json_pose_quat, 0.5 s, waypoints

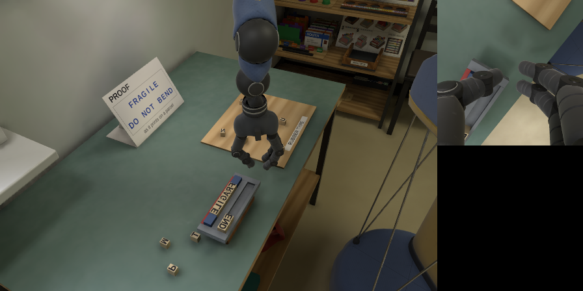R 606 -92 113, -9 -3 -100, -99 11 8, 20, tips 0 -22 176, 15 20 178, -15 20 178. Camera 783 595 797, -7 -75 -66, -99 14 -4
{"arm": {"position": [0.606, -0.092, 0.113], "rotation": [0.042, 0.668, -0.742, -0.018], "gripper": 0.020, "thumb": [0.000, -0.022, 0.176], "index": [0.015, 0.020, 0.178], "middle": [-0.015, 0.020, 0.178]}}

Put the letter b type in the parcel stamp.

{"arm": {"position": [0.563, -0.157, 0.109], "rotation": [0.019, 0.261, -0.965, -0.025], "gripper": 0.019}}
